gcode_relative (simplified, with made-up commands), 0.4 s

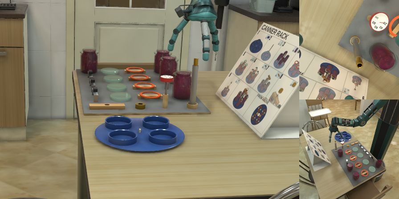R 524 -245 204, 0 0 -100, 15 99 0, 148, tips 0 -84 153, 73 42 153, -73 42 153. Base. Camera -142 -1596 509, 34 89 -30, 94 -34 5

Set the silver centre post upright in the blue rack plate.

G91 G1 X-1.0 Y-1.5 Z-0.1 A-0.1 B0.0 C-0.5 S147.8
M100 (base) 0.0 0.0 1.3
